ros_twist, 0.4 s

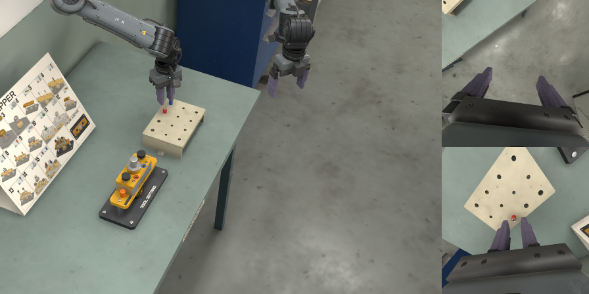R 232 -252 135, 0 0 -100, 12 -99 0, 26. L 490 29 293, 0 0 -100, 0 100 0, 94. Base. Camera 1588 -898 1461, -58 38 -72, 47 88 8

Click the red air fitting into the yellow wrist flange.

right_twist: {linear: {x: -0.016, y: 0.014, z: -0.034}, angular: {x: -0.01, y: 0.00, z: 0.15}}
right_gripper: {position: 0.026}
left_twist: {linear: {x: 0.000, y: 0.000, z: 0.000}, angular: {x: 0.00, y: 0.00, z: 0.00}}
left_gripper: {position: 0.094}
cmd_vel: {linear: {x: 0.000, y: 0.000}, angular: {z: 0.000}}
